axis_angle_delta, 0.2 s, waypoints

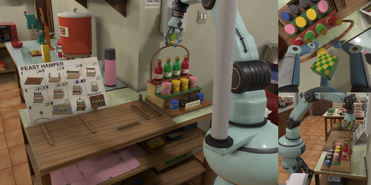R 560 -143 346, 1 22 -98, 88 46 12, 39, tips 0 -25 147, 26 15 147, -23 13 147. Base. Camera -483 810 634, 75 -53 -40, -56 -82 3

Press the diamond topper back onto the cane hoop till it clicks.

position: 0.0 0.0 -0.1; rotation: -0.92 0.38 -0.05 0.2; gripper: 1.3; thumb: 0.0 1.3 -0.1; index: 0.0 0.0 0.0; middle: 1.6 -0.9 -0.3
base: 0.0 -0.1 0.0
